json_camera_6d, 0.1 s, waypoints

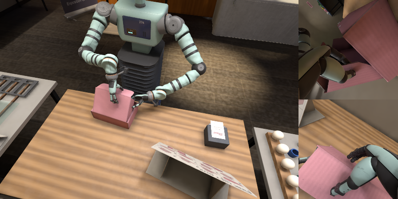R -177 -22 927, 28 49 83, -32 86 -40, 75, tips 12 -5 104, 18 83 105, 3 82 105. L -106 43 968, -55 69 -47, 83 45 -32, 0, tips 12 -34 103, 17 -44 104, 3 -46 103. Base. Camera 1689, 4 -62 -78
{"right": {"position": [-0.177, -0.022, 0.927], "rotation": [0.906, 0.147, -0.397, -0.316, 0.860, -0.401], "gripper": 0.075, "thumb": [0.012, -0.005, 0.104], "index": [0.018, 0.083, 0.105], "middle": [0.003, 0.082, 0.105]}, "left": {"position": [-0.106, 0.043, 0.968], "rotation": [0.013, 0.568, 0.823, 0.832, 0.450, -0.324], "gripper": 0.000, "thumb": [0.012, -0.034, 0.103], "index": [0.017, -0.044, 0.104], "middle": [0.003, -0.046, 0.103]}, "base": [0.000, 0.000, 0.000]}

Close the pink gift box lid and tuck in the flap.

{"right": {"position": [-0.179, -0.009, 0.934], "rotation": [0.904, 0.148, -0.400, -0.316, 0.863, -0.395], "gripper": 0.066, "thumb": [0.013, 0.003, 0.105], "index": [0.018, 0.080, 0.105], "middle": [0.003, 0.080, 0.105]}, "left": {"position": [-0.106, 0.044, 0.968], "rotation": [0.014, 0.566, 0.824, 0.834, 0.448, -0.322], "gripper": 0.000, "thumb": [0.014, -0.049, 0.096], "index": [0.016, -0.025, 0.093], "middle": [0.004, -0.044, 0.102]}, "base": [-0.001, 0.000, -0.001]}
